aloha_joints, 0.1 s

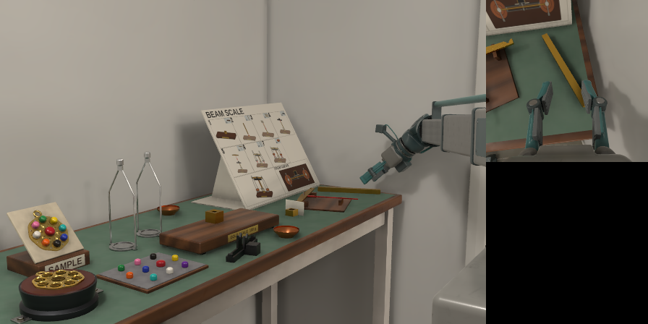R joints 61 85 255 262 44 -61 -69, 692 -866 55, 74 -7 -67, -9 -100 0, 46. Torso joints 626. Base. Camera -23 765 385, 58 -80 -16, -81 -59 0
[1.063, 1.480, 0.255, 0.262, 0.773, -1.073, -1.208, 0.47, 0.626, 0.000, 0.000, 0.000]

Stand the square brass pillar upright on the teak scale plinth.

[1.062, 1.479, 0.255, 0.263, 0.771, -1.070, -1.207, 0.47, 0.626, 0.000, 0.000, 0.000]
